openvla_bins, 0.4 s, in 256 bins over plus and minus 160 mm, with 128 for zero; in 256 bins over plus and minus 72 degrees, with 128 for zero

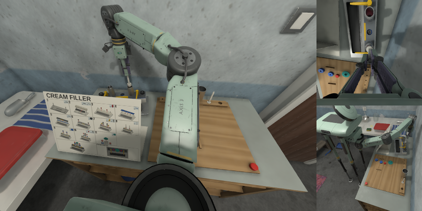R -179 -188 616, 0 68 73, -6 -73 68, 7. Base. Head 11 47. Camera 1341, 0 -68 -73

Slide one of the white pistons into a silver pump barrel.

128 133 133 128 128 128 17 128 128 128 128 128
